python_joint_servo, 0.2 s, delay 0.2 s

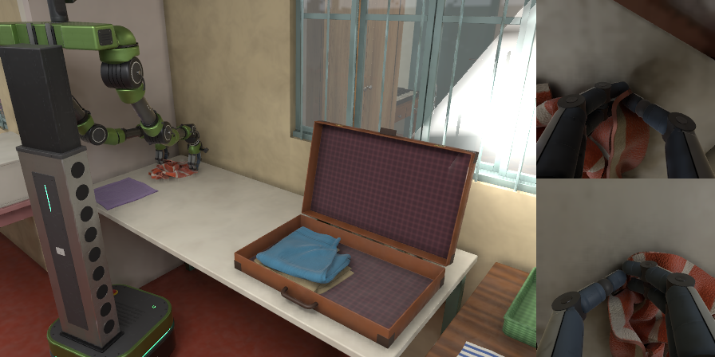R joints -14 31 50 -7 -46 -166, 674 -73 795, -9 2 -100, -99 -7 8, 0, tips 0 -8 141, 12 5 143, -12 8 144. L joints -12 22 64 -17 -48 -157, 659 134 802, 2 5 -100, 100 8 2, 0, tips 0 4 141, 12 -5 144, -12 -8 144. Torso joints 678. Base. Camera -1190 -1469 1699, 82 42 -39, 45 -89 -2
right.servo_j([-0.249, 0.543, 0.864, -0.115, -0.799, -2.896])
right.gripper.move(0.000)
right.move_thumb(0.000, -0.008, 0.141)
right.move_index(0.012, 0.005, 0.143)
right.move_middle(-0.012, 0.008, 0.144)
left.servo_j([-0.204, 0.380, 1.124, -0.305, -0.836, -2.744])
left.gripper.move(0.000)
left.move_thumb(0.000, 0.004, 0.141)
left.move_index(0.012, -0.005, 0.144)
left.move_middle(-0.012, -0.008, 0.144)
torso.move(0.678)
base.move(0.000, 0.000, 0.000)

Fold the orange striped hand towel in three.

right.servo_j([-0.260, 0.481, 1.014, -0.162, -0.861, -2.851])
right.move_thumb(0.000, 0.015, 0.128)
right.move_index(0.012, -0.011, 0.135)
right.move_middle(-0.012, -0.011, 0.135)
left.servo_j([-0.204, 0.357, 1.209, -0.286, -0.881, -2.761])
left.move_thumb(0.000, -0.017, 0.127)
left.move_index(0.012, 0.012, 0.134)
left.move_middle(-0.012, 0.012, 0.135)
